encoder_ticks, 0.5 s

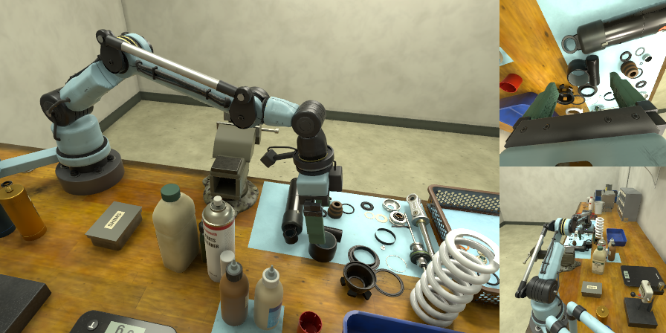R joints -34 57 103 1 76 -5, 501 338 85, 19 15 -97, -62 78 -1, 94. Camera 756 -16 509, -66 47 -59, 56 83 2
1665,2694,3214,2058,2914,1992,94

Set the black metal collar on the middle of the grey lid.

1663,2785,3263,2058,2914,1993,94
